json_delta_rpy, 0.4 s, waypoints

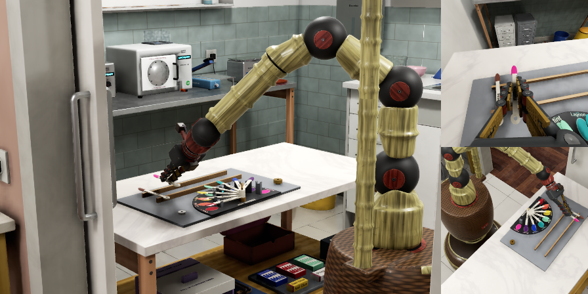R 657 299 73, 77 -3 -63, -5 -100 -1, 10. Camera -992 1401 648, 76 -61 -24, -63 -78 -1

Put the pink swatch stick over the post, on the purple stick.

{"arm": {"position": {"x": -62.5, "y": -65.8, "z": 31.7}, "rotation": {"roll": -0.6, "pitch": -3.7, "yaw": -25.9}, "grip": 0.05}}
